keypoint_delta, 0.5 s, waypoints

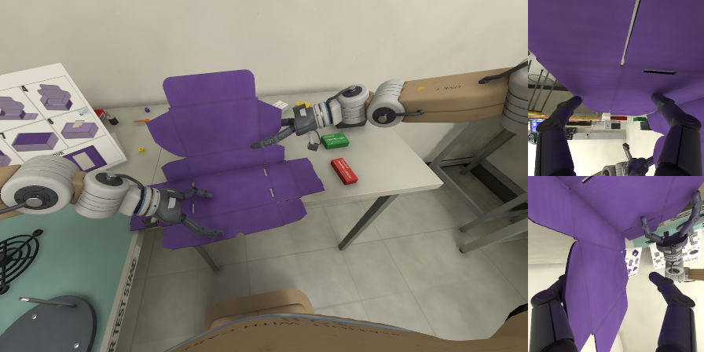R -10 330 410, -92 39 1, -14 -30 -94, 100, tips 0 -59 146, 0 58 147. L -135 455 248, 67 71 23, -36 5 93, 104, tips 0 61 146, 0 -60 147. Base. Head -9 50. Camera 1274, 0 77 63, 100 0 0

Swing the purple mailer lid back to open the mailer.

R516500441485488478545565475t500504500i500500500 L500510502505509485499496494t500498501i500500500 B500500500 E501500
